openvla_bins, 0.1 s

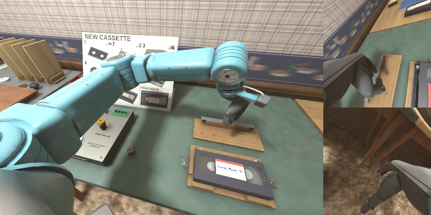R 346 569 163, -20 85 49, 67 -25 70, 96, tips 15 -12 123, 21 106 124, 4 106 125. L 226 49 427, -4 85 53, -79 30 -54, 8, tips 17 -31 106, 18 -64 108, 6 -43 75. Base. Head 44 41. Camera 1137, 0 -75 -66

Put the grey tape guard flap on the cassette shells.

128 128 128 128 128 128 255 128 128 128 128 128 128 128 128 128 129 125 132 128 110 117 22 128 128 128 128 128 128 128 128 128 128 128 128 128 128
